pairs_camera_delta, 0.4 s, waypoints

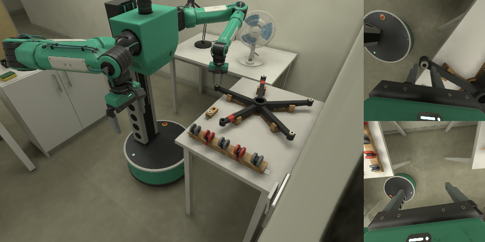R -173 -6 737, 4 75 66, -54 57 -62, 110. L 220 -244 1356, 4 75 66, 96 14 -22, 33. Base. Camera 820, -4 -75 -66

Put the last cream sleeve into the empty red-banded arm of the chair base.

R: position x=+0 y=+1 z=+0 rotation rx=+0.1 ry=+0.0 rz=+0.0 | L: position x=-14 y=+23 z=-41 rotation rx=-0.6 ry=-9.0 rz=-7.8 | base forward=+0 left=+0 turn_left=+0.0
